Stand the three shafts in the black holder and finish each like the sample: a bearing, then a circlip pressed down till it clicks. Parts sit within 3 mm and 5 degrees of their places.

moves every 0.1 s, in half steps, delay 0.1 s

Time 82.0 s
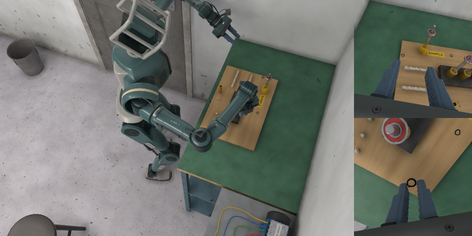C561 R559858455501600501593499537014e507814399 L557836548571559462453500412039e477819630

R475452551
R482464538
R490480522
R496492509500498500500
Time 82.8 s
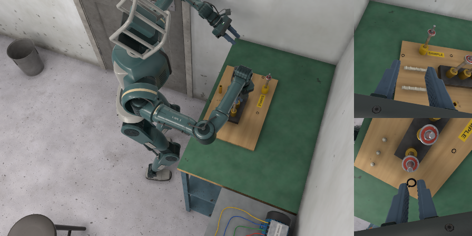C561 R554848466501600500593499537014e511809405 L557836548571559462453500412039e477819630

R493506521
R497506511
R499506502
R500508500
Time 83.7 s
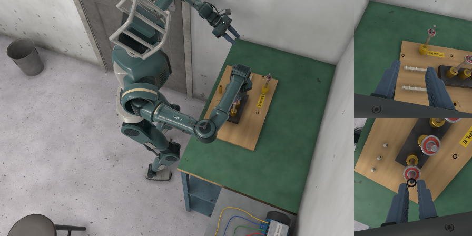C561 R553850469500600501593499537014e512810407 L557836548571559462453500412039e477819630

R500510500
R500510500
R500514500
R500518500
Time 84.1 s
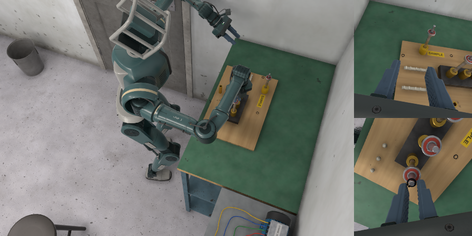C561 R553852469500600501593499537014e512811407 L557836548571559462453500412039e477819630

R500518500
R500514500
R500508500
R500504500
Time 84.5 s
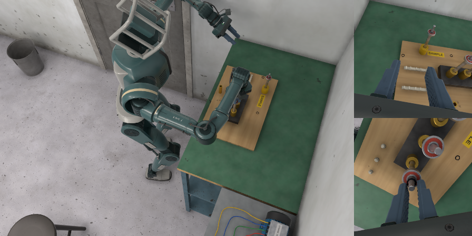C561 R553856469500600501593499537014e512812407 L557836548571559462453500412039e477819630

hold
hold
R500500500500500500505
hold
hold
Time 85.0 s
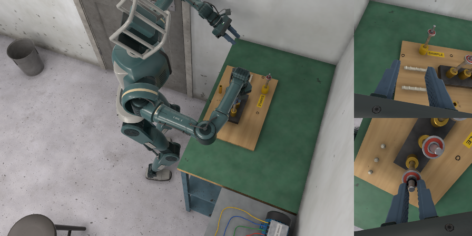C561 R553856469500600500593499537014e512812407 L557836548571559462453500412039e477819630

hold
R500498500
R497494505
R496490509
R495488512
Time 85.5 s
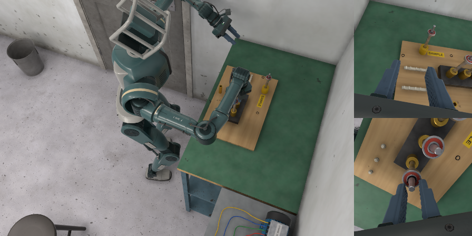C561 R553855470500600501593499537019e512812407 L557836548571559462453500412039e477819630

R496488509
R497492505
hold
hold
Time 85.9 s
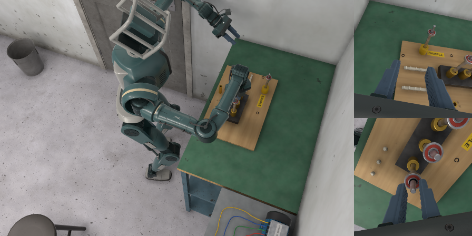C561 R552853471500600500593499537019e513811408 L557836548571559462453500412039e477819630

hold
R500500500500500500492
hold
hold
hold
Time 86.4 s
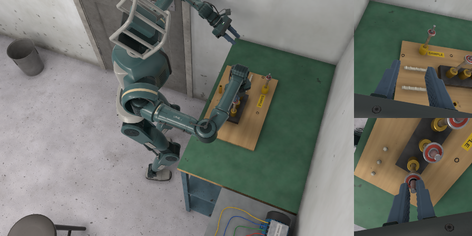C561 R552853471500600500593499537011e513811408 L557836548571559462453500412039e477819630

R500504500
R500510500
R500516500
R500516500
R500516500
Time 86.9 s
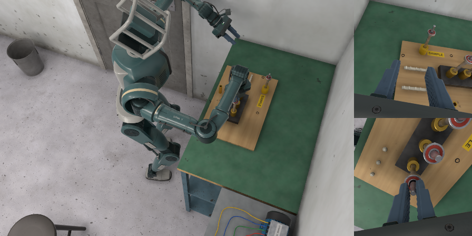C561 R552855471500600501593499537011e513812408 L557836548571559462453500412039e477819630

R500514500
R500514500
R500518500
R500524500
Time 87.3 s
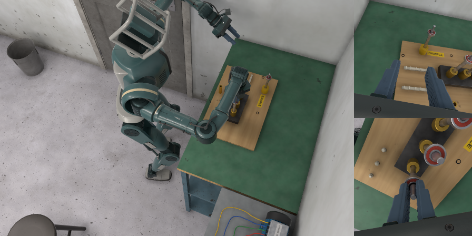C561 R552857472501600501593499538011e513813408 L557835548571559462453500412039e477819630

R499528498
R499530498
hold
hold
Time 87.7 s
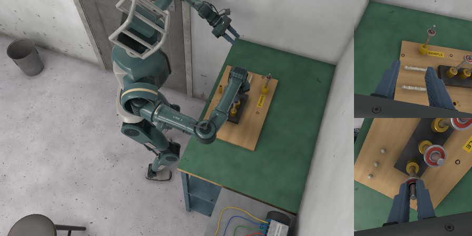C561 R552857472502600501593498538011e513813408 L557835548572559462453500412039e477819630

hold
R499506496
R501482496
R510452499501506502500
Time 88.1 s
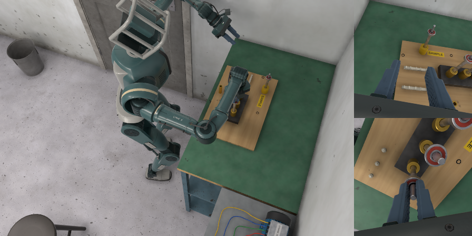C561 R552857471500600500593499538011e513813408 L557836548571559462453500412039e477819630

R519434503500514500500
R541456505500530500500
R562492505500544500500
R568536506500548500500
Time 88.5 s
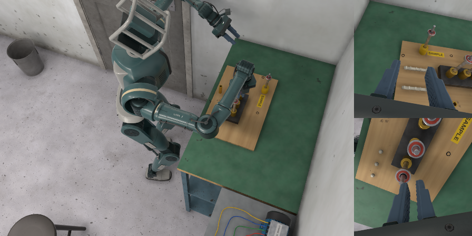C561 R558847472500600501598500522011e514808411 L557835548572559462453500412039e477819630

R564568507500544500500
R558586506500540500500
R554592506499538498500
R553594504499538498500
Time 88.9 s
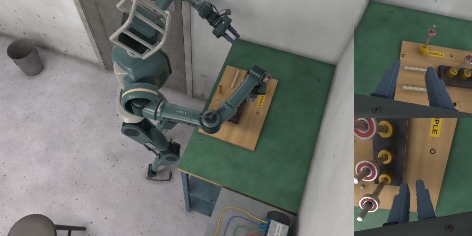C561 R572861473500600501599500489011e518813420 L557836548571559462453500412039e477819630

R551596504500536500500
R545594506500532500500
R537590504499526498500
R521572502499516498500
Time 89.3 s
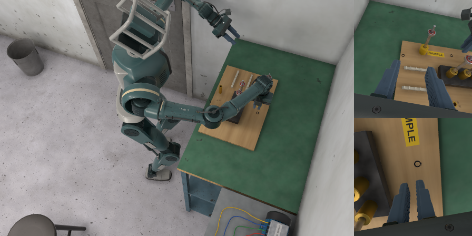C561 R582881474500600500594501465011e520822430 L557836548571559462453500412039e477819630

R508550500
R502526499
R500508500
hold
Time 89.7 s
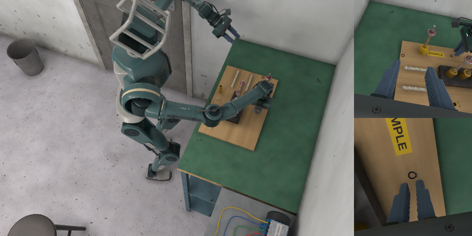C561 R584890474500600500592500460011e520827435 L557836548571559462453500412039e477819630

hold
R506510513
R511520526
R513524532
R511522526
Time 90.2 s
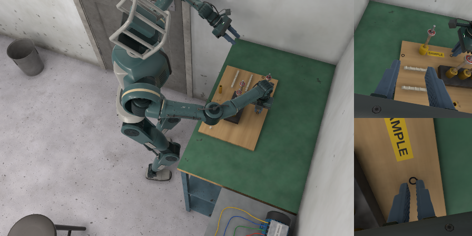C561 R585892477500600500592500460011e520828439 L557836548571559462453500412039e477819630

R506520515
R502516506
R500510500
hold
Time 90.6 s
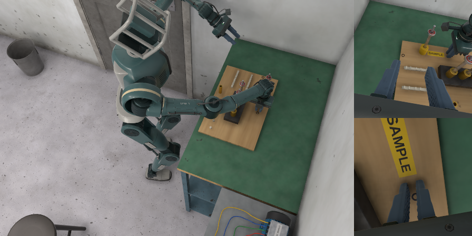C561 R587896480500600500592500461011e520830447 L557836548571559462453500412039e477819630

hold
R498504494
R497504488
R493504481
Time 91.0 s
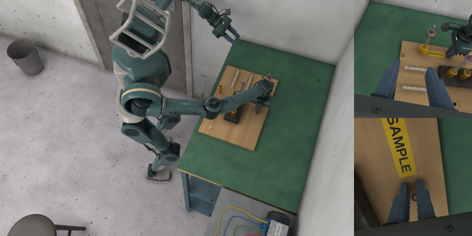C561 R587896480501600500592499461011e520830446 L557836548571559462453500412039e477819630

R490504472500498500500
R486504466500494500500
R485504461501494502500
R484504457501494502500
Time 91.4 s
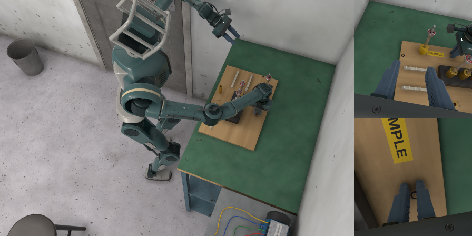C561 R585896474501600500593499463011e520830438 L557836548571559462453500412039e477819630

R483504455500492500500
R483504455500492500500
R484504457501492502500
R484504457501492502500
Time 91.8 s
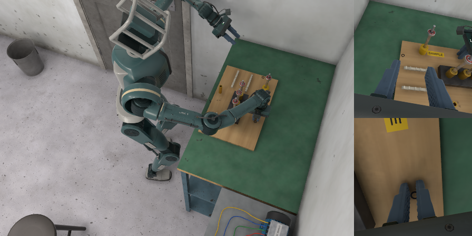C561 R581896465501600501595499468011e518830427 L557836548571559462453500412039e477819630

R483504455498492501500
R483504455498492501500
R483502453500492500500
R484502457500492500500
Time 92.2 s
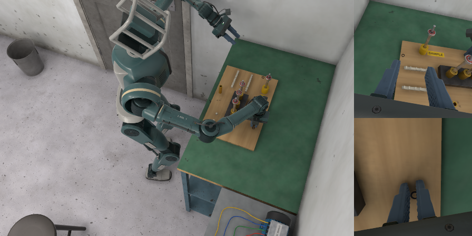C561 R578896456501600500597499474011e515830417 L557836548571559462453500412039e477819630

R484502457500494500500
R484502457501492502500
R486502456501492502500
R486502456500492500500
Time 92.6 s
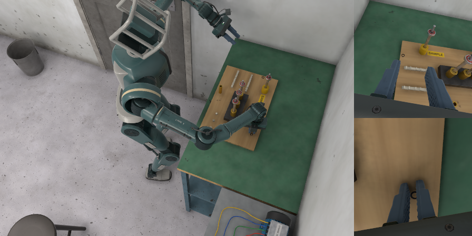C561 R574896447500600500598500480011e511829409 L557836548571559462453500412039e477819630

R484502459500492500500
R485502461500490500500
R488502466500484500500
R492502477500476500500
